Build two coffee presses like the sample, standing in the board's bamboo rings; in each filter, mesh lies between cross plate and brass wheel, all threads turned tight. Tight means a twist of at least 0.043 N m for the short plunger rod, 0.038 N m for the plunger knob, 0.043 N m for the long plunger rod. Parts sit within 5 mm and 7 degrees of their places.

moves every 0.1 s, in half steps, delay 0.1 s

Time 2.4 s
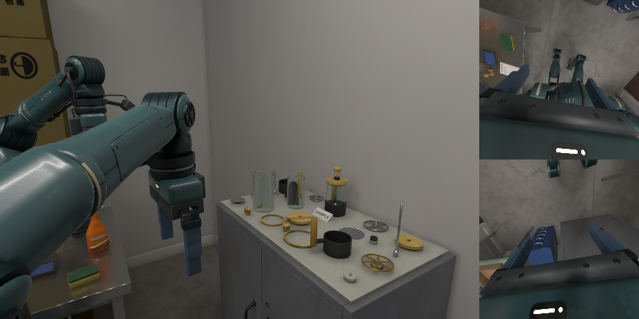C513 R470565349500600500447500585110e453528278 L413544405501600500553500415110e351526426

hold
R500498500 L500498500
R500490500e500490500 L500490500e500490500
R500480500e500478500 L500480500e500478500
R500470500e500468500 L500470500e498468501
R500462500e500462500 L500462500e500462500
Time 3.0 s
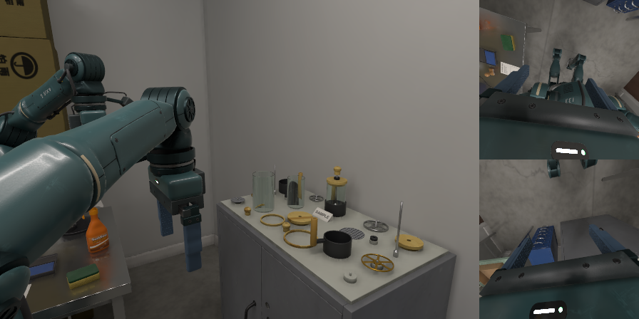C513 R470560349500600500447500585110e453524278 L413540405501600500553500415110e351522426

R500452500e499458503 L500452500e502458499
R498448501e499456503 L500448500e505456497
R500452500e499458503 L500450500e502456496
R500456500e500458500 L500456500e499458498
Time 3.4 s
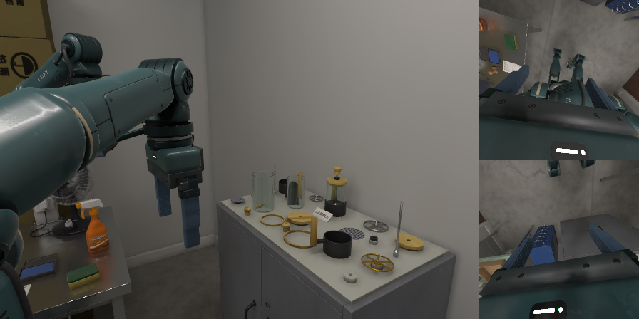C513 R470551349500600500447500585110e453515278 L413530405501600500553500415110e352512426

R500460500e500458500 L500460500e500458500
R500458500e500458500 L500460500e500458500
R500460500e500458500 L500460500e499460503
R500460500e500458500 L500458500e500460500
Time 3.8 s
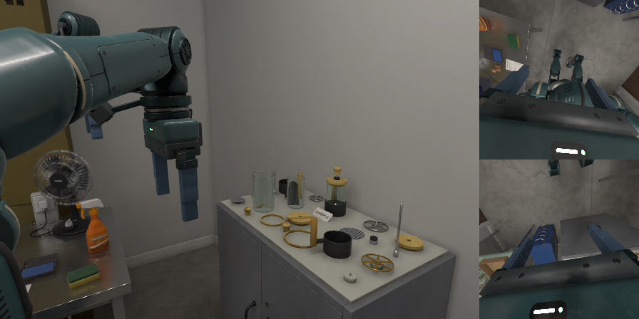C513 R470542349500600500447500585110e453506279 L413521405501600500553500415110e352503426

R500462500e500460500 L500460500e498460501
R500458500e500460500 L500460500e499458498
R500460500e500460500 L500462500e501460502
R500460500e500460500 L500458500e500460500
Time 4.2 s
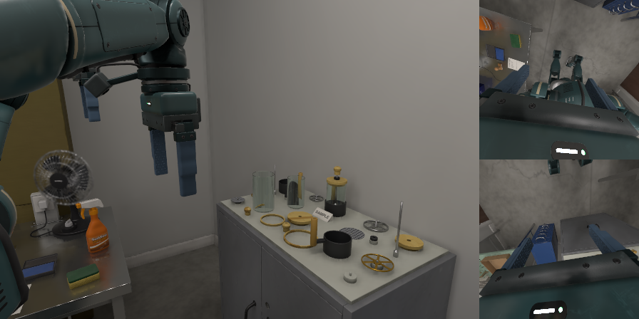C513 R470533349500600500447500585110e453497279 L413512405501600500553500415110e352494426

R500460500e500460500 L500458500e499458498
R500460500e500460500 L500460500e501460502
R500458500e500458500 L500460500e500460500
R500460500e500460500 L500460500e500460500
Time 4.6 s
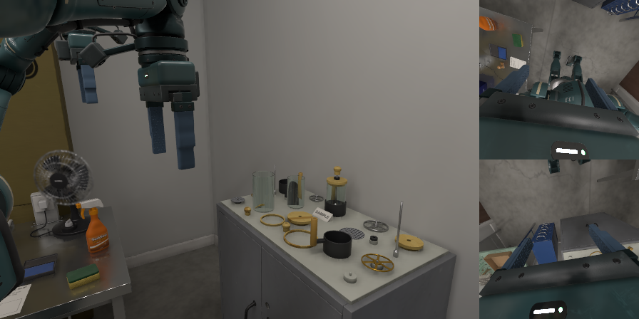C513 R470524349500600500447500585110e453488279 L413504405501600500553500415110e352485426

R500460500e500460500 L500460500e500460500
R500462500e500460500 L500460500e501460502
R500462500e500460500 L500462500e499460503
R500460500e500460500 L500460500e501460502
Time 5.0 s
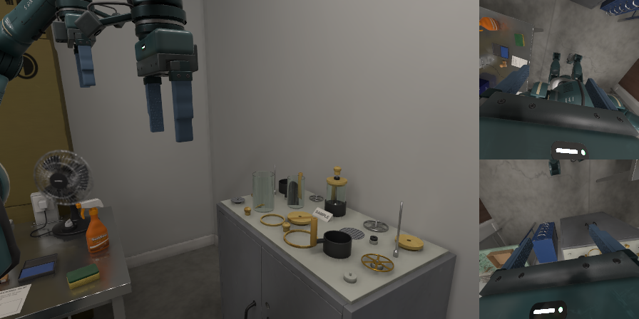C513 R470515349500600500447500585110e453479278 L413495405501600500553500415110e352476426

R500462500e502460499 L500464500e498460501
R500472500e502460496 L500472500e496462505
R500482500e501472497 L500482500e496474505
hold
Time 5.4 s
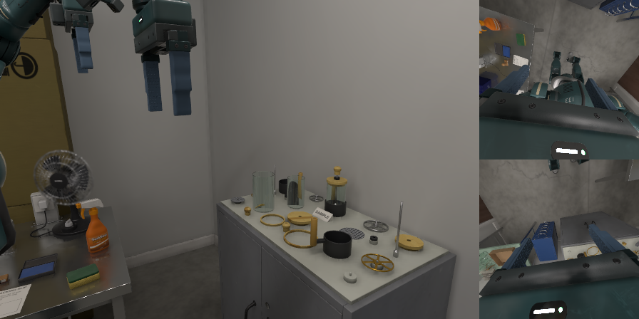C513 R470508349500600500447500585110e453471278 L413488405501600500553500415110e351469427

hold
L500498500
hold
hold
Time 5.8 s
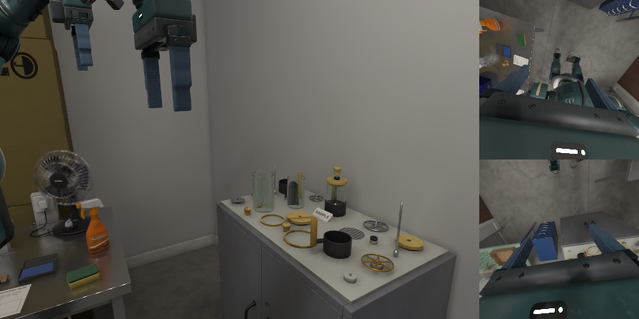C513 R470508349500600500447500585110e453471278 L413487405501600500553500415110e351469427

hold
B504501500
B511504499
B520507498
B528509498
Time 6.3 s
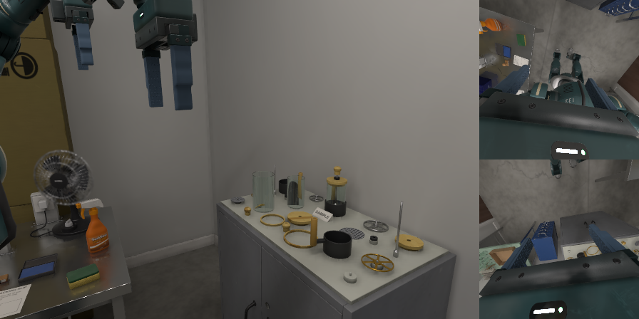C513 R472507351501600501447500585110e456471281 L415487407501600501552500415110e354469430

B536512498
B543514497
B549516496
B555518495
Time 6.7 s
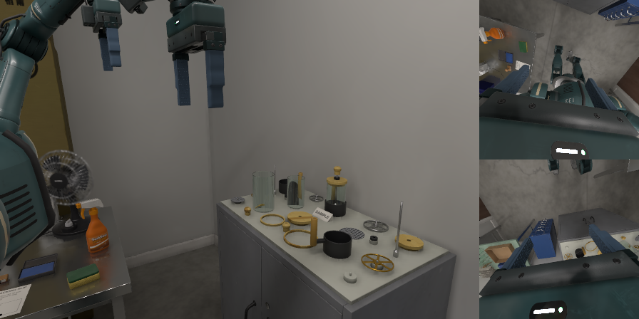C513 R483507364501600501448500585110e467471295 L427487420501600501552500414110e367469445

B559520495
B562521495
B564521495
B567522495
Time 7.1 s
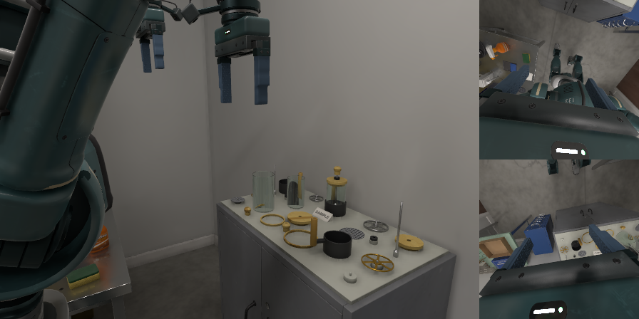C513 R501508383500600500449500586110e485471315 L446487441501600500551500414110e387469466

B567522495
B566522495
B563521495
B560520496
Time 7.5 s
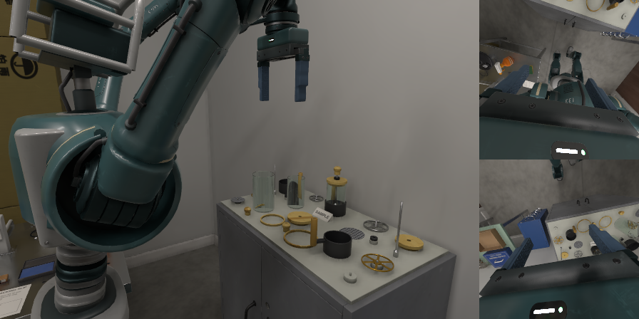C513 R525508407500600500451500587110e504471337 L470487465501600500549500413110e409469489

B556518496
B551517496
B545515496
B538513497
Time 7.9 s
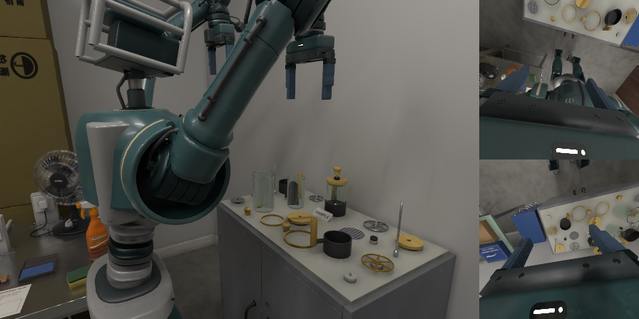C513 R539508422500600500452500587110e519471353 L485487481501600500548500412110e426469507

B531510498
B523507498
B514505499
B506502500
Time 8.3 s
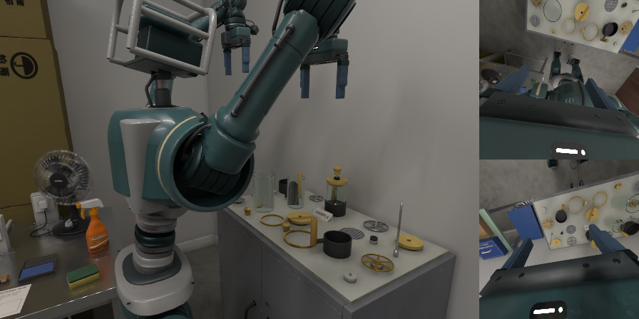C513 R548508431500600500452500588110e527471361 L495487490501600500547500412110e434469515

hold
hold
hold
hold
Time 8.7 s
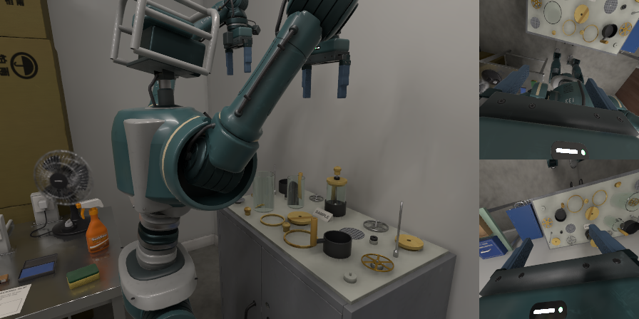C513 R548508431500600500452500588110e527471361 L495487490501600500548500412110e434469515

hold
hold
hold
R498496504500502500460 L503494505e498494489
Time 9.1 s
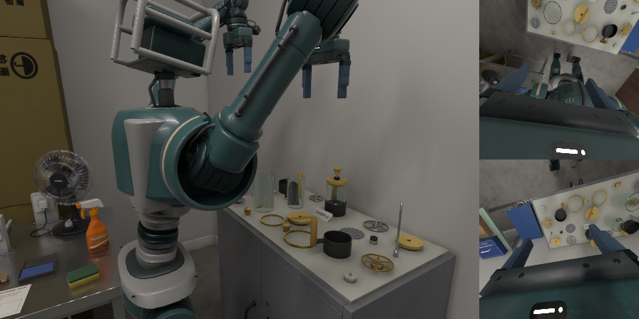C513 R549508431500600500452500588110e527471361 L495487490501600500548500412110e434469515

R498498511500504500460 L509494513e495490482
R493522522500518500460e512506511 L518516527502494499500e495498496
R489552531500536500460e518510512 L529542541502488496500
R487578539500546500465e521512517 L539562556502484496500e512528544
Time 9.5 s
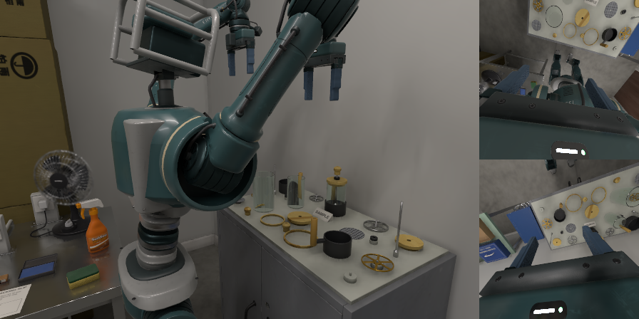C513 R547512435500600500465500594078e529472363 L499491496502600501551500414110e434468515

R483592547500550500500e523512528 L544574564502484496500
R482598553500552500500e515508538 L547578568502484496500
R481598551500554500500e505500547 L547578568504484495500
R481596551500554500500e499498553 L545576566504484495500
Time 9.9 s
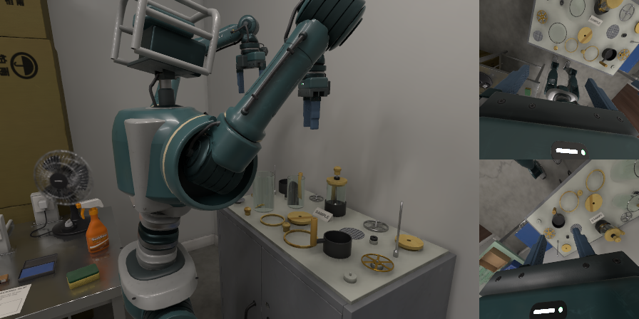C513 R543533446500600500503500600052e532474372 L509507510504600503561500421110e437475524

R482596550500552500500e509510558 L547576568504482495500
R482598550500552500500e518520560 L547578568503484498500e527538535
R482596550502554499500 L548578566503484498500e531546537
R482594550502554499500 L547578568504484495500
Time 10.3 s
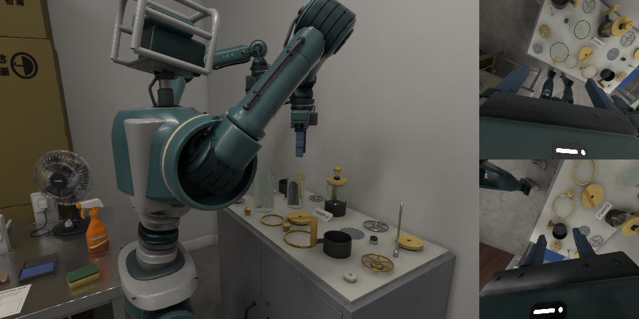C513 R539557458500600500546500589052e534476385 L521526526506600506572500431110e443483531

R482588545500552500500 L544576567504484495500
R485570536500554500500 L544576567505484497500e533542524
R491554527502554499500e501518542 L548576566505484497500e539546523
R493556526502548499500e506524539 L548576566504482495500e539540515
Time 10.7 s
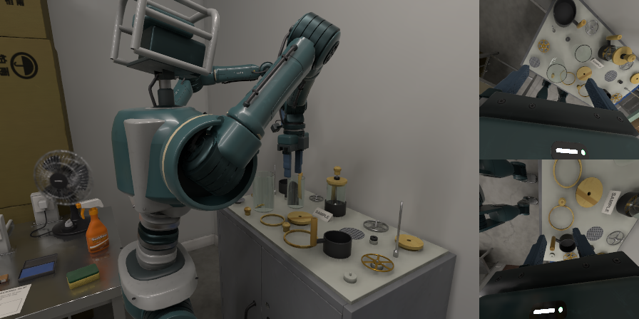C513 R536572466500600500577500564052e533480399 L531542541508599510580500440110e451492536

R491570527502538499500e512536544 L545576566507482496500e539544513
R490588528500520500500e518550550 L545576566507484496500e544552512
R489602527500506500500e519560555 L545576566505484497500
R494608520e528572546 L543572563505482497500
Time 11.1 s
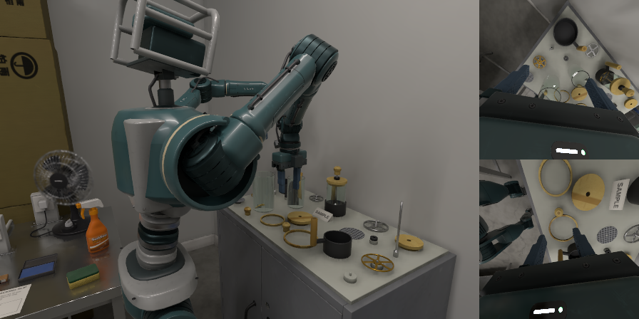C513 R534589471500600499584501553052e537490410 L539557553508599514586500450110e461502538

R495606515e536584534 L540568557507478496500
R497592507e538584518 L537568552507480496500
R499570503e524560511 L535574549505484497500
R500538500e510530505 L532584546503490498500
